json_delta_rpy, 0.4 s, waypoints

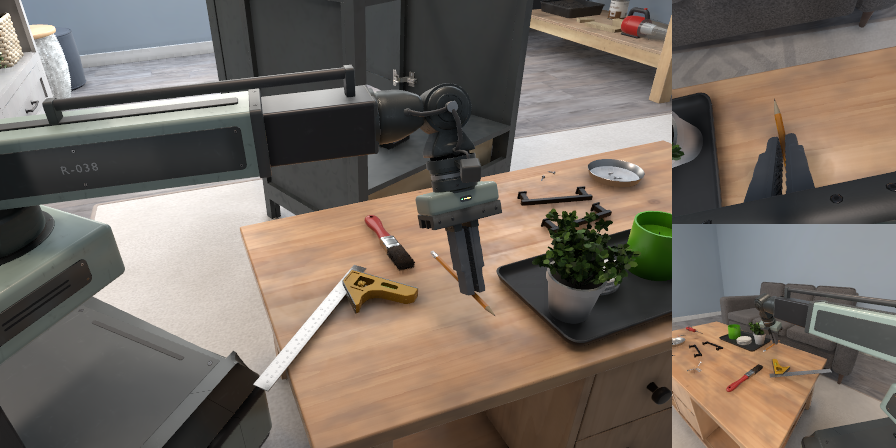R 352 -594 500, -28 -33 -90, -76 65 0, 7. Camera -276 -731 994, 74 42 -52, 47 -88 -5

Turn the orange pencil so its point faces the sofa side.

{"arm": {"position": {"x": 2.2, "y": 0.0, "z": -0.1}, "rotation": {"roll": 0.0, "pitch": -0.1, "yaw": -3.0}, "grip": 0.00}}
